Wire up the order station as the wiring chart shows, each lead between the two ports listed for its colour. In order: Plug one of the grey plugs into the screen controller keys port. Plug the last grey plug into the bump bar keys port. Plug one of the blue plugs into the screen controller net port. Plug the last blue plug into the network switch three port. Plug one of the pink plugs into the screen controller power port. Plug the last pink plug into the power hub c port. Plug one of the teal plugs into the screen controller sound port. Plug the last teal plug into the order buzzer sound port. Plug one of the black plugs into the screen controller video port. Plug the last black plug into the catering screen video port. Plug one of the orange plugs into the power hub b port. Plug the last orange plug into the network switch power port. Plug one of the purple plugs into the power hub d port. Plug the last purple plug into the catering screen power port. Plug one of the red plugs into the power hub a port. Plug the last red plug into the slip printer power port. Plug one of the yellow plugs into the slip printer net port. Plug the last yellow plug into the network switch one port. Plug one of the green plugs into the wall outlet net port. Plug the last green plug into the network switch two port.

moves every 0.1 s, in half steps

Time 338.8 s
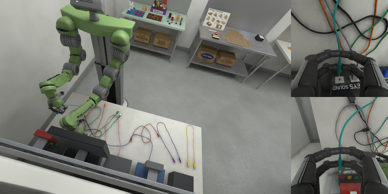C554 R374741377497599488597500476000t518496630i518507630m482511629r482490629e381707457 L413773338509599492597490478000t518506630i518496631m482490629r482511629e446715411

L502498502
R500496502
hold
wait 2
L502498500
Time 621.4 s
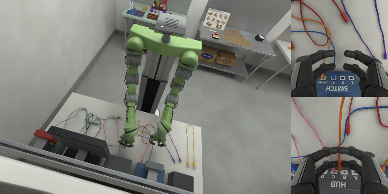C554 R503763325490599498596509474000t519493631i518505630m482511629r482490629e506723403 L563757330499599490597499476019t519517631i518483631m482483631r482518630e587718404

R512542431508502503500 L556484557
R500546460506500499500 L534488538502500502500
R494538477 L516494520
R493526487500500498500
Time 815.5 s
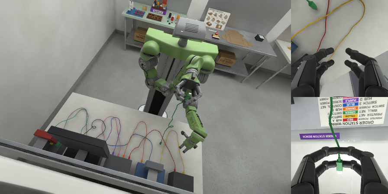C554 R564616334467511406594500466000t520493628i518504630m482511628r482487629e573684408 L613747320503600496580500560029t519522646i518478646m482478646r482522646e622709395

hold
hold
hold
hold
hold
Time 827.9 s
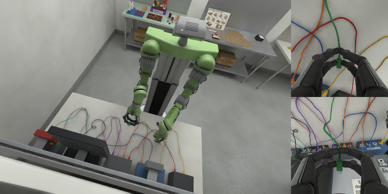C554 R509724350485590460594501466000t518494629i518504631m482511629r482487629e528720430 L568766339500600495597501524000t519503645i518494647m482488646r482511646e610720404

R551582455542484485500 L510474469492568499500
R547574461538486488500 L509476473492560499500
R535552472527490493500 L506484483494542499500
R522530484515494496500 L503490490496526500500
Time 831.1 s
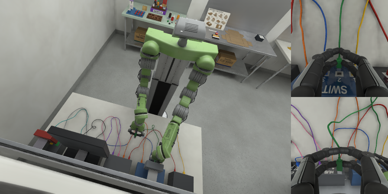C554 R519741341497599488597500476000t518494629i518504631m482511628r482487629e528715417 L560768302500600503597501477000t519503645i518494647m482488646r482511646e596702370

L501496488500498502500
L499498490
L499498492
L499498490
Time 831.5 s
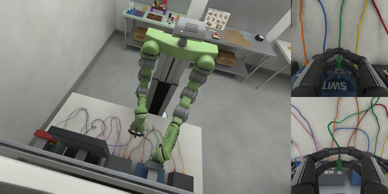C554 R519741341497599488597500476000t518494629i518504631m482511628r482487629e528715417 L559768299499600503597502478000t519503645i518494647m482488646r482511646e595699367

L499498492498500500500
L499498490494500501500
L497498488492500503500
L498498486
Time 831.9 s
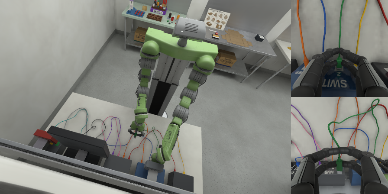C554 R520741341497599488597500476000t518494629i518504631m482511628r482487629e528715417 L559768297498600500597502478000t519503645i518494647m482488646r482511646e595699366

L498496484
L496494479
L496496477496500500500
L498496484
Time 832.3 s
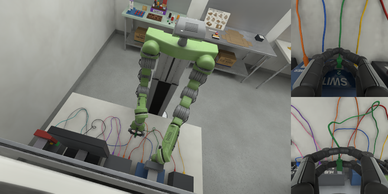C554 R520741342497599488597500476000t518494629i518504631m482511628r482487629e528715417 L558768296498600500598502478000t519503645i518494647m482488645r482512646e594696364

L498496482r500449456
hold
L498496484m500550457
L499496492
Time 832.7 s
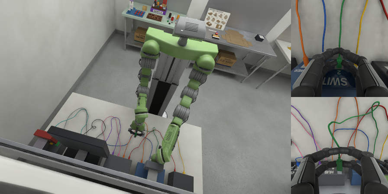C554 R520741342497599488597500476000t518494629i518504631m482511628r482487629e528715416 L558768296498600500598501478000t519503645i518494647m482488645r482512646e593695363

L502496500
L502496500
hold
hold
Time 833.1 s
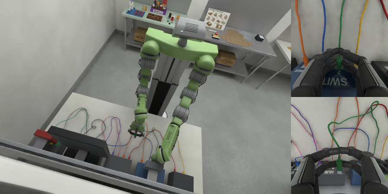C554 R519741341497599488597500476000t518494629i518504631m482511628r482487629e528715416 L558768296498600499598501478000t519503645i518494647m482488645r482512646e594698365

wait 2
Lt499465471i500550451m500550458
Lt499474481i500540467m500541472r500459471
Lt499496495i500513490m500517492r500483491
Lt500513501i500490499m500496500r500504500
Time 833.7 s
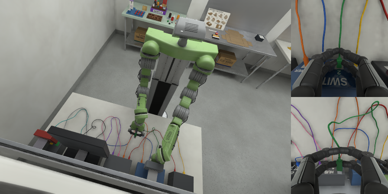C554 R519741341497599488597500476000t518494629i518504631m482511628r482487629e528715417 L558768296498600499598501478000t519504644i518494646m482487646r482513646e594698365

Lt500516502i500486500m500493501r500507501
Lt500517503i500484502m500493501r500507501
L502498502t500508501i500491501
Lt500501500i500498500m500499500r500502500
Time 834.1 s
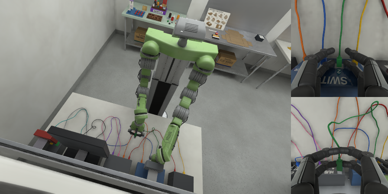C554 R519742341497599488597500476000t518494629i518504631m482511628r482487629e528715417 L558768295498600499597501478025t519521647i518480646m482481647r482519647e594698365

Lt500498500i500501500
L503490508r500499500
L505482511
L506472517
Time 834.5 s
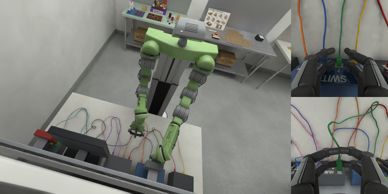C554 R519741341497599488597500476000t518494629i518504631m482511628r482487629e528715417 L559765296498600498597501478022t519519647i518481646m482481646r482519647e595699366

L514462522
L538462536498500500500
L565466551494500501500
L585470564492500501500
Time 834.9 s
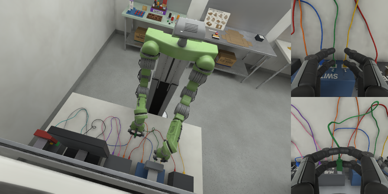C554 R519742341497599489597500476000t518494629i518504631m482511628r482487629e528715417 L568758304497600495597502478022t519519647i518481646m482481646r482519647e601705375

L597468571490500501500
L604468576490500501500
L606470576492502501500
L606470574492502501500
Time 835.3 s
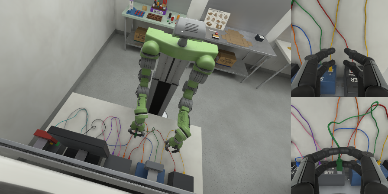C554 R520741341497599489597500476000t518494629i518504631m482511628r482487629e528714417 L589751320495599486597502477022t519519647i518481646m482481646r482519647e615714395

L604470574490500499500
L602470574490500499500e545518585
L601470572492500501500e538522579
L588476562494500501500e527518563
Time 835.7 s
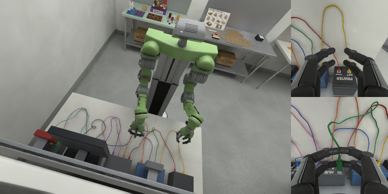C554 R520741341497599488597500476000t518494629i518504631m482511628r482487629e528715416 L610745334493597478597501477022t519519647i518481646m482481646r482519647e625718414

Re500498498 L563482545496500500500e515510542
L535490526498500498500
L515496512
hold
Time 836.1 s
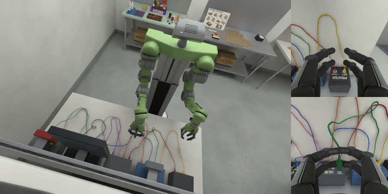C554 R520741341497599488597500476000t518494629i518504631m482511628r482487629e528714416 L617743339494597476597500477022t519519647i518481646m482481646r482519647e627720421

hold
hold
hold
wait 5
B500501500
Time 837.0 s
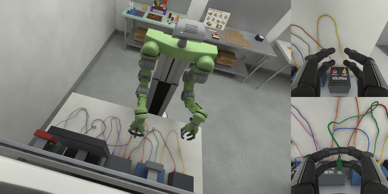C554 R520741341497599488597500476000t518494629i518504631m482511628r482487629e528715416 L617743339494597477597500477022t519519647i518481646m482481646r482519647e627720421

B500502500
B500504500
B500506500
B500508500
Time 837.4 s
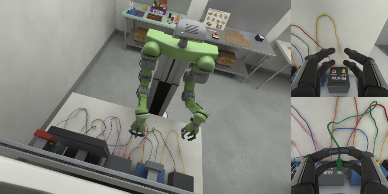C554 R521741341497599488597500476000t518494629i518504631m482511628r482487629e530715416 L618743339494597477597500477022t519519647i518481646m482481646r482519647e629720420

B500509500
B500509500
B500510500
B500510500
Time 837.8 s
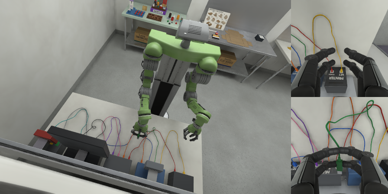C554 R525741340497599488597500476000t518494629i518504631m482511628r482487629e534715415 L622743338494597477597500477022t519519647i518481646m482481646r482519647e632720419

B500511500
B500510500
B500510500
B500509500
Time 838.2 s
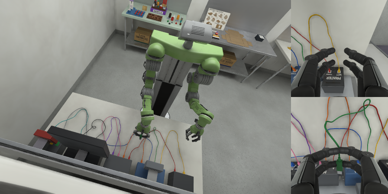C554 R530741339497599488597500476000t518494629i518504631m482511628r482487629e538715414 L627743336494597477597500477022t519519647i518481646m482481646r482519647e637720418

B500508500
B500507500
B500505500
B500504500
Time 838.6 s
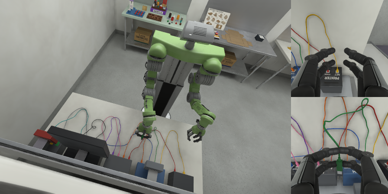C554 R532741338497599488597500476000t518494629i518504631m482511628r482487629e541715413 L629743336494597477597500477022t519519647i518481646m482481646r482519647e640720418

hold
hold
B500502500
B500504500
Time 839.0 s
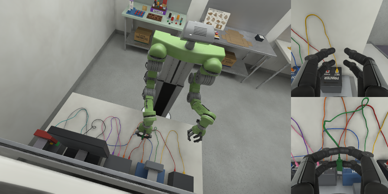C554 R533741338497599488597500476000t518494629i518504631m482511628r482487629e542715413 L630743336494597477597500477022t519519647i518481646m482481646r482519647e640720418

B500507500
B500508500
B500509500
B500510500
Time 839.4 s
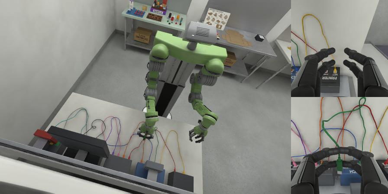C554 R536741337497599488597500476000t518494629i518504631m482511628r482487629e545715413 L634743335494597477597500477022t519519647i518481646m482481646r482519647e643720417

B500510500
B500509500
B500507500
B500506500
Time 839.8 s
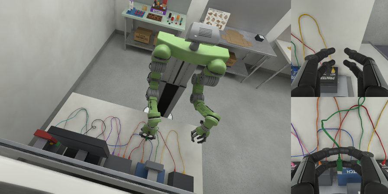C554 R540741336497599488597500476000t518494629i518504631m482511628r482487629e548715412 L637743334494597477597500477022t519519647i518481646m482481646r482519647e647720416

hold
hold
hold
hold
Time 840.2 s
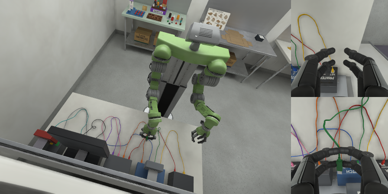C554 R540741336497599488597500476000t518494629i518504631m482511628r482487629e549715411 L637743334494597477597500477022t519519647i518481646m482481646r482519647e648720416

hold
hold
R511494491502500502500
R521488478503502506500e511474477 Le500502498
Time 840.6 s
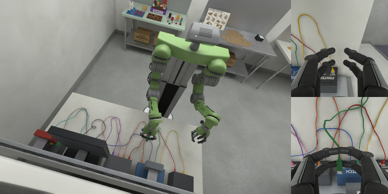C554 R542741335496599489597502476000t518494629i518504631m482511628r482487629e549714411 L637743334494597477597500477022t519519647i518481646m482481646r482519647e648720416

R537476458505502511500
R553468439508502515500
R563466422510504517500
R564470415510504519500
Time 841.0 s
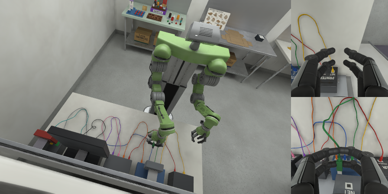C554 R552735321485599497596514474000t518494629i518504631m482511628r482487629e556703397 L637743334494597476597500477022t519519647i518481646m482481646r482519647e648720416

R541486424511502511500
R513502439510502503500t501521482
R493514451508500497500
R488518460506500497500
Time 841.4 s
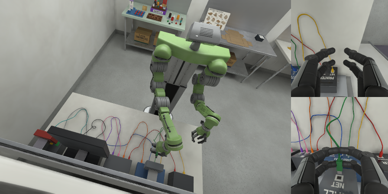C554 R555736308482598506595519475000t519493629i518504631m482511629r482487629e560694380 L638743334494597476597500477022t519519647i518481646m482481646r482519647e648720416

R489514473
R494508485500500498500t499522482
R496504496
hold
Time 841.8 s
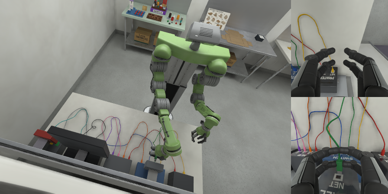C554 R554738304482598507595519475000t519494630i518504632m482511629r482487629e559692376 L638743334494597477597500477022t519519647i518481646m482481646r482519647e648720416

R498498502
hold
hold
Rr500533472
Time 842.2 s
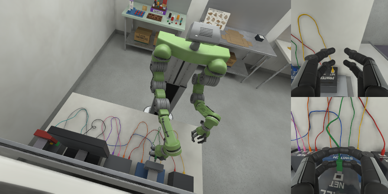C554 R554738304483598507595519475000t519494630i518504632m482511629r482487629e559692376 L637743334494597477597500477022t519519647i518481646m482481646r482519647e648720416

R500498504
hold
hold
hold
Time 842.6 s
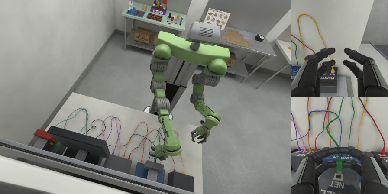C554 R554738304483598507595519475000t519494630i518504632m482511629r482487629e559692376 L637743334494597477597500477022t519519647i518481646m482481646r482519647e648720416

hold
R498498502
R496498500
R492500495
R489500491
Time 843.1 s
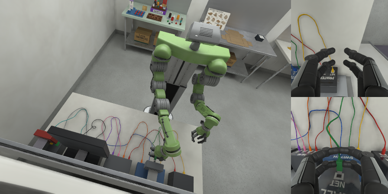C554 R553738303483598507595519475000t519494630i518504632m482511629r482487629e559692375 L637743334494597477597500477022t519519647i518481646m482481646r482519647e648720416

R489500491
R493498491
R495498491
R497498492
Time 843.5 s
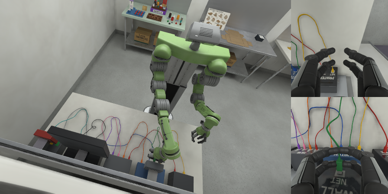C554 R552738300483598507595519475000t519494630i518504632m482511629r482487629e558690373 L637743334494597477597500477022t519519647i518481646m482481646r482519647e648720416

R497498490496500502500
R495498487492500501500t499522481
R496498485
R494496485496500502500
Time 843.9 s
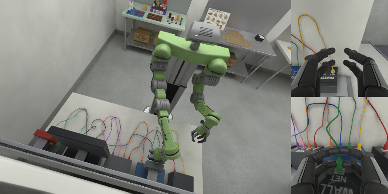C554 R552738298482598504595518474000t518494630i518504631m482511629r482487629e558690372 L637743334494597476597500477022t519519647i518481646m482481646r482519647e648720416

R492496481
R492498481
R492496483
hold
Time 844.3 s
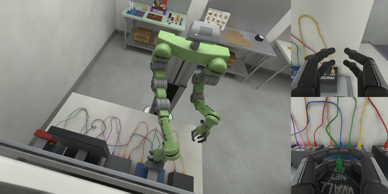C554 R551738297482598503595518474000t518494630i518504631m482511628r482487630e558688370 L638743335494597476597500477022t519519647i518481646m482481646r482519647e648720415

R492496483
hold
R495498491
R496498502
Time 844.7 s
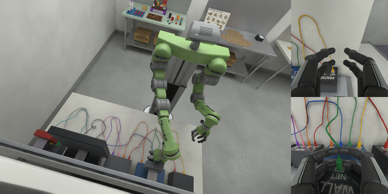C554 R551738297482598503595518474000t518494629i518504631m482511628r482487630e558688370 L638743335494597476597500477022t519519647i518481646m482481646r482519647e648720415

R498498502
hold
hold
R498496500500500500500
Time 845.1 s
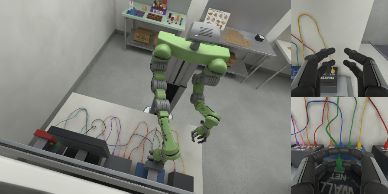C554 R551738297482598503595518474000t518494629i518504631m482511628r482487630e558690371 L637743334494597476597500477022t519519647i518481646m482481646r482519647e648720415

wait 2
Rt500521482i500467466m500469475
Rt500515488i500475476m500476483r500526481
Rt500500497i500496492m500492496r500510494
Rt500489501i500512499m500506502r500496501
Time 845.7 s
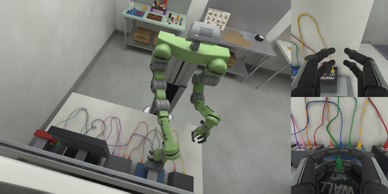C554 R551738297482598503595518474000t518491629i518506630m482512629r482486630e558690371 L637743334494597476597500477022t519519647i518481646m482481646r482519647e648720416

Rt500488502i500515500m500508502r500494501
Rt500488502i500516501m500508502r500494500
R498500502t500496501i500508501
Ri500502500m500501500r500499500
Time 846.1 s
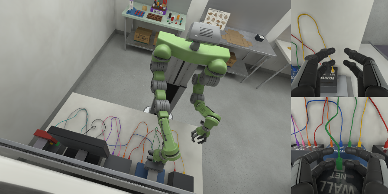C554 R551738297482598503595518474023t518480631i518520630m482520631r482480630e558689371 L637743334494597477597500477022t519519647i518481646m482481646r482519647e648720416

R499496506
R501492508r500501500
R501486510
R502476514
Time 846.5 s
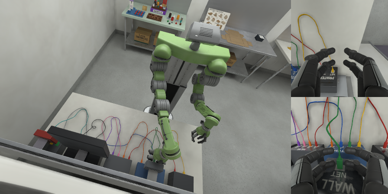C554 R551736298482598503595518474022t518481631i518519630m482519631r482481631e558689372 L637743334494597477597500477022t519519647i518481646m482481646r482519647e648720416

R504468523
R506478541492498495500
R507492561487496492500
R507502579483496490500
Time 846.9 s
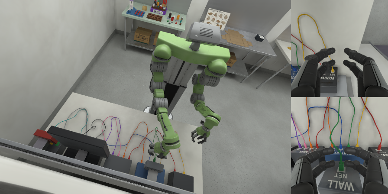C554 R553733306485599495596513475022t518481631i518519630m482519630r482481631e558696380 L638743334494597477597500477022t519519647i518481646m482481646r482519647e648720416

R506506589479496488500
R501512597477498485500
R481508600477502491500e481568613
R455500600478508498500
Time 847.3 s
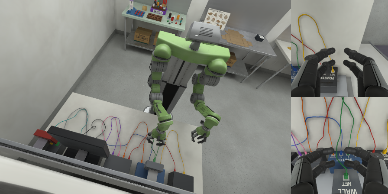C554 R551734326492597477597501474022t518481631i518519630m482519630r482481631e555713403 L637743334494597477597500477022t519519647i518481646m482481646r482519647e648720416

R433492593480512502500
R420488584481516504500
R419486576483516506500
R424488568485514506500
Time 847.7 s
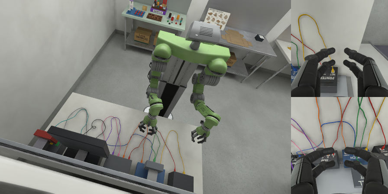C554 R535731343487593464593499464022t518481631i518519630m482519630r482481631e550722422 L637743334494597477597500477022t519519647i518481646m482481646r482519647e648720416

R444490550489512507500
R464494532
R482498516500504502500
Re503478525
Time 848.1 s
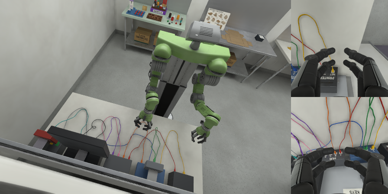C554 R528730348484591461592500460022t518481631i518519630m482519630r482481631e549725429 L637743334494597477597500477022t519519647i518481646m482481646r482519647e648720416

Re506478521
Re506478521
hold
hold
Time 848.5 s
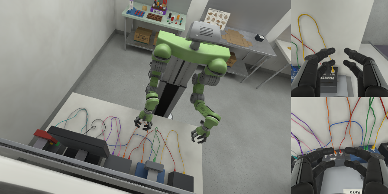C554 R528730348483591462592500460022t518481631i518519630m482519630r482481631e549725429 L637743334494597477597500477022t519519647i518481646m482481646r482519647e648720416

hold
hold
hold
hold
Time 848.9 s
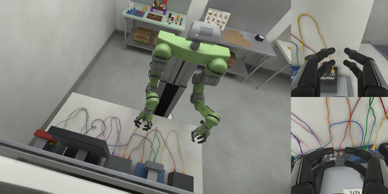C554 R528730348483591462592500460022t518481631i518519630m482519630r482481631e549725429 L637743334494597477597500477022t519519647i518481646m482481646r482519647e648720416

done
